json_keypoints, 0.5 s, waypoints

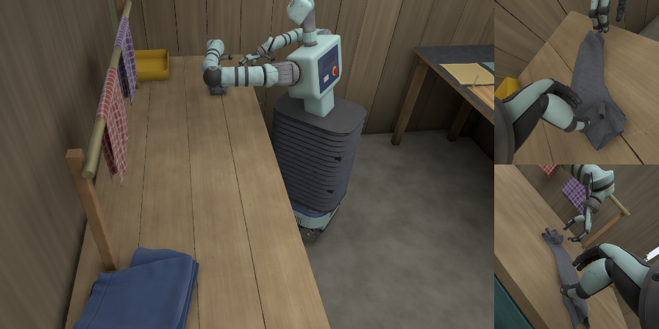R 473 -33 863, 23 36 -91, 50 76 42, 40, tips 13 13 104, 18 66 105, 4 66 105. L 527 156 872, -20 19 -96, -67 68 28, 28, tips 13 -19 104, 18 -60 105, 4 -60 105. Base. Camera -612 1652 1893, 40 -64 -66, -83 -55 4
{"right": {"points": [446.2, -76.4, 971.7, 458.3, -56.3, 850.2, 488.2, -10.7, 875.6], "thumb": [13.1, 13.0, 104.2], "index": [17.5, 65.8, 105.2], "middle": [3.5, 65.8, 105.5]}, "left": {"points": [551.0, 133.1, 987.6, 510.6, 173.0, 879.1, 543.2, 139.9, 865.6], "thumb": [12.6, -18.9, 104.4], "index": [17.6, -59.7, 105.0], "middle": [3.6, -60.0, 105.3]}, "base": [0.0, 0.0, 0.000]}

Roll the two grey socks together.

{"right": {"points": [446.2, -76.2, 971.7, 458.2, -56.4, 850.1, 488.4, -10.4, 875.7], "thumb": [13.1, 12.0, 104.6], "index": [17.6, 66.1, 105.1], "middle": [3.5, 65.7, 105.5]}, "left": {"points": [534.7, 150.5, 992.3, 501.9, 182.5, 878.8, 535.5, 148.4, 869.9], "thumb": [13.0, -18.4, 104.5], "index": [17.9, -60.4, 104.7]}, "base": [0.0, -0.2, 0.000]}
